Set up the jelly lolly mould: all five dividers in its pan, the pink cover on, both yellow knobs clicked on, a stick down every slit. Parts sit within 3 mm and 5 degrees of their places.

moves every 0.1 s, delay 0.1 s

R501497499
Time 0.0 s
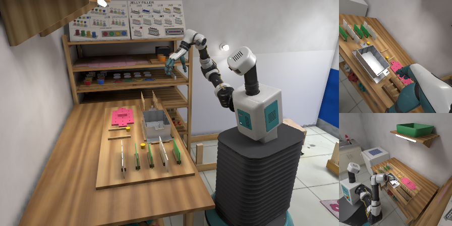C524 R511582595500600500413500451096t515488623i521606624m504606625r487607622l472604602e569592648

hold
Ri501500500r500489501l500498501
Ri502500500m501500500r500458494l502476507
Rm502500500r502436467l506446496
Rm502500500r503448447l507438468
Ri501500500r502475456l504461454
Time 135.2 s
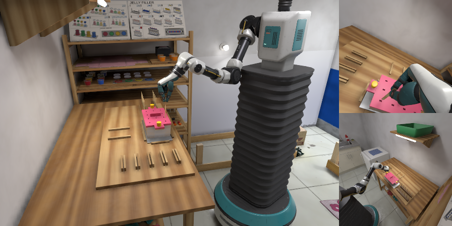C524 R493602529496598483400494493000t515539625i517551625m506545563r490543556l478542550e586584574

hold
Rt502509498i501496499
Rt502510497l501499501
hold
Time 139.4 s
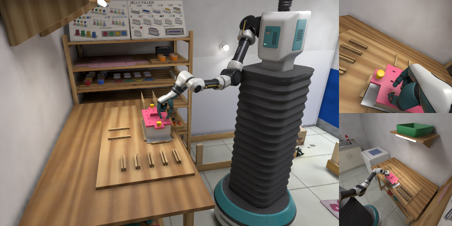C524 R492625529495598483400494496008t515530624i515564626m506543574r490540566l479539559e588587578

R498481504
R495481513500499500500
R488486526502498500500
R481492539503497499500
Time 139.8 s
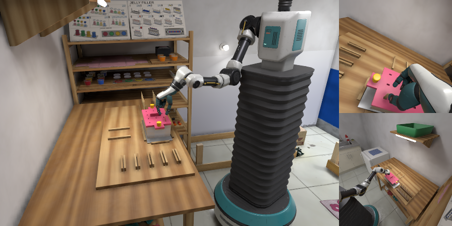C524 R490619530495598483400494496008t515530624i515564626m506543574r490540566l478539560e586587578

R477497548504497499500
R475498552504496499500
R475498552504496499500
R475497553504496499500
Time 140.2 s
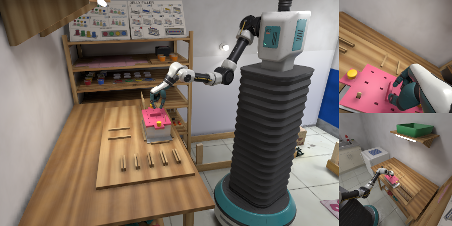C524 R481618548497599488400496491008t515530624i515564626m506543574r490540566l478539560e578588590

R475497552504497500500
R475498552505496500500
R475498552505496499500
R475497551504496499500
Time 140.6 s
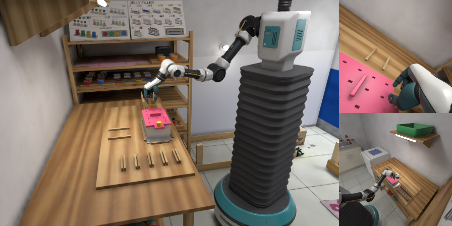C524 R471618569498600493401497486008t515530624i515564626m506543574r490540566l478539560e570585604

R478498547504497499500
R482500540503497500500
R487502528503498500500
R492506517
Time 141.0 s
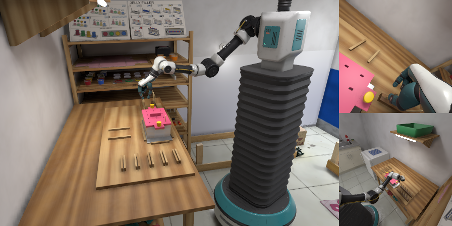C524 R462618587500600499402500481008t515530624i515564626m506543574r490540566l478539560e562580614

R497507508
hold
hold
hold
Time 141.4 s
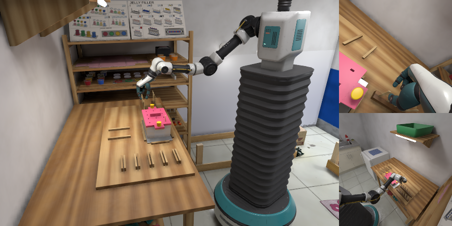C524 R459621592500600500402500480008t515530624i515564626m506543574r490540566l478539560e561578615

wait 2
R502506499t500505500i501494500
R502512499
R502517499t500505500i501493500
R501515500t500505500i501493500
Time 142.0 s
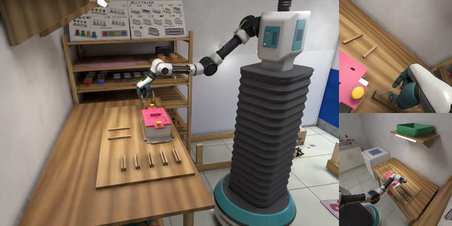C524 R459624592500600500402500480003t515533624i516560626m506543574r490540566l478539560e561579615

R501509500t500504500i501494500
Rt500505500i501494499
Rt500505500i500496499
R502498499t500501499i500497499
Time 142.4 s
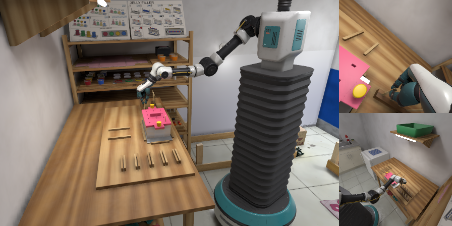C524 R459628592500600500402500480000t515538625i517553626m506543574r490540566l478539560e561579614

Rt501505498i501493498m500500499r500500499l501500499
R502497500t501508496i502489496m500500497r500500497l501500497
R502491500t501509497
R501483500m500500497r500500497
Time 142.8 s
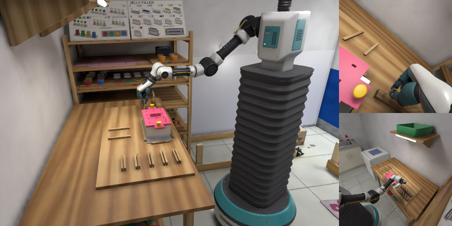C524 R459628592500600500402500480000t515539624i517552626m506543573r490541565l479539558e561579614

R501469500m500500497r500500497l500500498
R501457500m500500497l500500498
R502447499m500500497r500500497l500501498
R503446497m500500497r500500497l501501498
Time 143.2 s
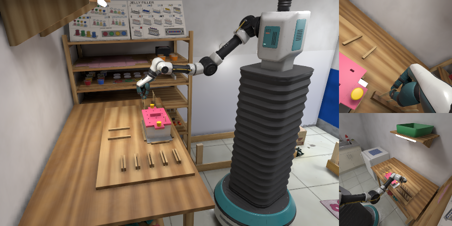C524 R459618592500600500402500480000t515539624i517551625m506543569r490540561l479540555e561578616

R505451490
R508460480499501500500m500500497r500501497l500501498
R514476465499502501500
R518487454499503501500
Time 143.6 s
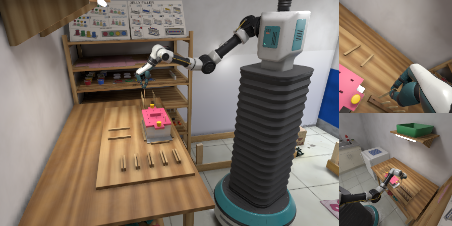C524 R460600589500600500402500480000t515539624i517551625m507543566r490541558l479541553e558575615

R521496447499503501500m500501498r499501499l500501498
R521498446499503501500
R521499446499503502500
R521499446499503502500m500501499r500501499
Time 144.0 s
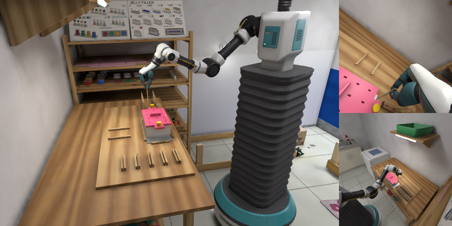C524 R467598570498600498401498485000t515539624i517551625m507544563r490542557l478542551e562578600

R521499447
R521499447500502501500
R521499447499503501500
R521499447499503502500
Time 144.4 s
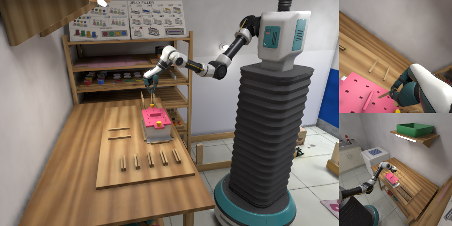C524 R474598551496600497401496487000t515539624i517551625m506545562r490542556l478542550e569578584

R519501453499503502500
R516502462
R511507475499502501500
R506509486
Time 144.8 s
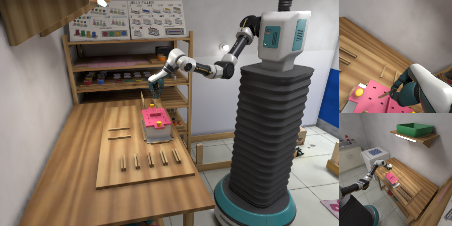C524 R482599530494600497401494492000t515539624i517551625m506545562r490543556l478542550e576575572

R503508495
hold
hold
hold
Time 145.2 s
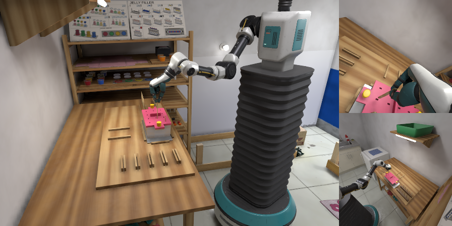C524 R483602526493600496400493493000t515539624i517551625m506545562r490543556l478542550e577575570

hold
hold
Rt501509497i501492497r500501500l501500501
hold
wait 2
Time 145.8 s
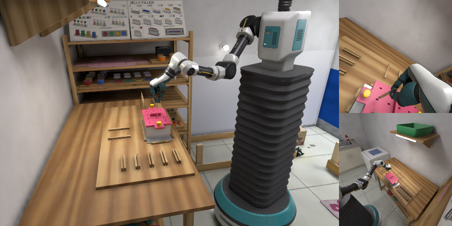C524 R483602526493600496400493493000t515539624i517551625m506545562r490543556l479542551e577575570

hold
Rl501499501
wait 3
R501501500500498500500
R501504500500497500500
R502507500
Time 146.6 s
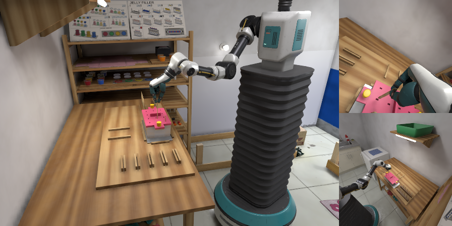C524 R483602526494600496401493491000t515539624i517551625m506545562r490543556l479541552e577575570

R502508500
R502509500
R501510500
R501515500
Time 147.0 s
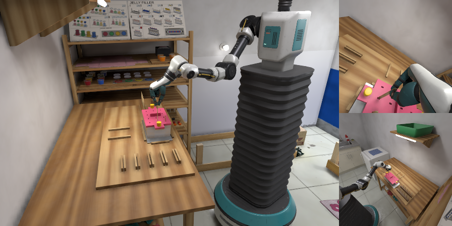C524 R483606527494600496401493490000t515539624i517551625m507545562r490543556l479541552e578576571

R501520499
R502528499
R501531500
R502531500
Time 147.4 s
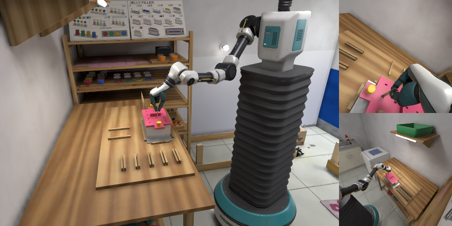C524 R483614526494600496401493490000t515539624i517551625m506545562r490543556l479541552e578577572

R501526500
R501518499
R501510500
R501503500
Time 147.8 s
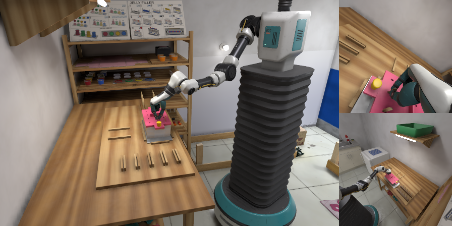C524 R483626526494600496401493490000t515539624i517551625m506545562r490543556l479541552e578578573

hold
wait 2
Rt501504499i501496499
Rt500499500i500499500
Rt500498500i500502500
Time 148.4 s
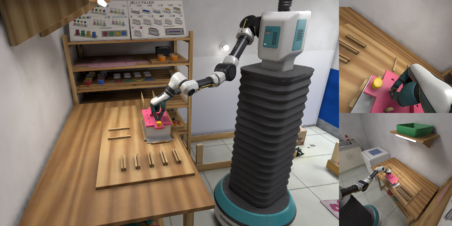C524 R483626526494600496401493490000t515539624i517552626m506545562r490543556l479541552e578578573

Rt500496500i499504500
Rt500491500i498511499m500499503r500499502l500499502
Rt500490500i498513499m500499506r500498505l500499503
Rt500495500i499512499r500499504
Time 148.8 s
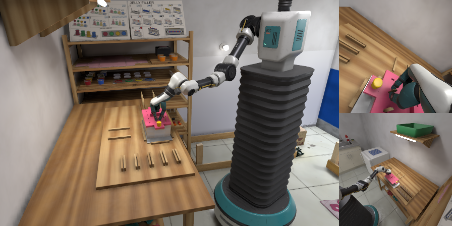C524 R483627527494600496401493490000t515535624i516554626m507545563r490543557l479541552e578578573

Ri499505500r500497504l501498503
Rm500498504r500498504l501498503
Rt500501500i500498500m500498504
Rm500499504l500500502
